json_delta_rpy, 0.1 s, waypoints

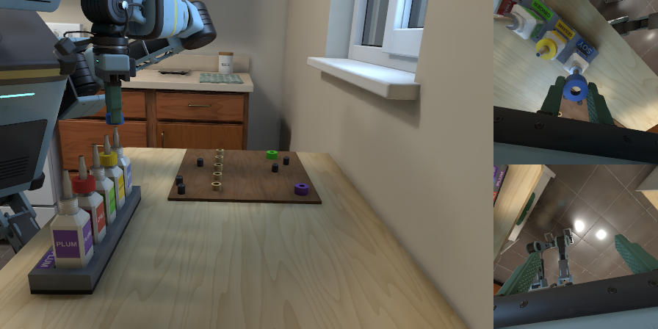R 358 -279 1041, 0 0 -100, 0 -100 0, 110. L 383 145 985, 0 -1 -100, -91 41 -1, 33. Base. Camera 1062 -317 1153, -56 76 -32, 80 60 4

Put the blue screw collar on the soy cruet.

{"right": {"position": {"x": 1.0, "y": 0.4, "z": 0.1}}, "left": {"position": {"x": 0.0, "y": 0.0, "z": -20.0}, "rotation": {"roll": 0.0, "pitch": 0.0, "yaw": -0.4}, "grip": 0.17}, "base": {"forward": 0.2, "left": 0.0, "turn_left": 0.0}}
